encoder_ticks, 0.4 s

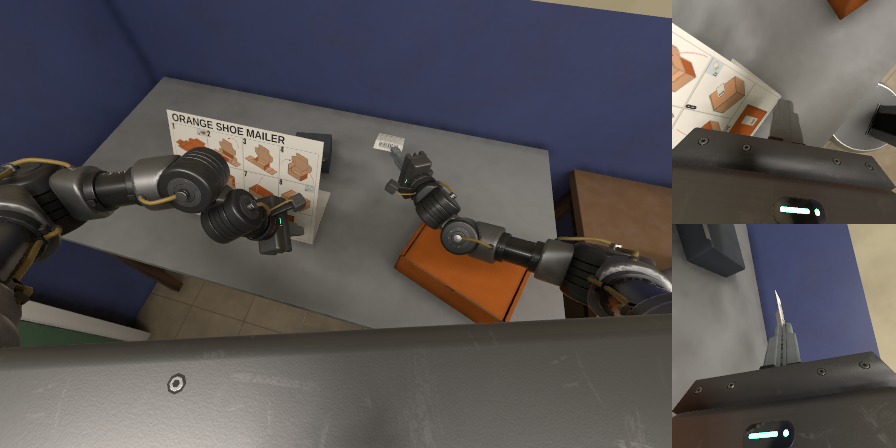R joints 32 36 -74 93 35 -22 -39, 644 -187 189, 95 29 -14, 16 -6 98, 0. L joints 62 30 -85 124 -65 -42 79, 425 70 179, 30 -41 -86, -95 -11 -28, 0. Torso joints 865. Base. Camera 116 -3 763, 48 -2 -87, -5 -100 0
2415,2458,1201,3103,2451,1802,1607,0,2751,2395,1078,3464,1312,1569,2951,0,865,0,0,2048

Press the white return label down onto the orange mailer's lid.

2414,2459,1201,3105,2452,1802,1606,0,2751,2393,1078,3464,1311,1568,2952,0,865,0,0,1899
